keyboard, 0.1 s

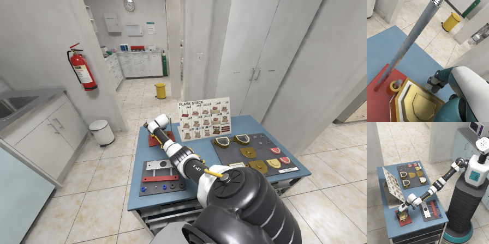R -173 645 678, -1 100 0, -29 -1 96, 73, tips 15 3 124, 24 89 126, 6 93 126, -10 40 64, -22 40 57. Base. Head -51 38. Camera 1558, 0 62 79, 100 0 0

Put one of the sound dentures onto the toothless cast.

> d1 r10 s11 q1 x9 thumb 0 6 0 index 1 -4 0 middle 0 -3 -1 ring 0 0 -1 little 0 0 -1
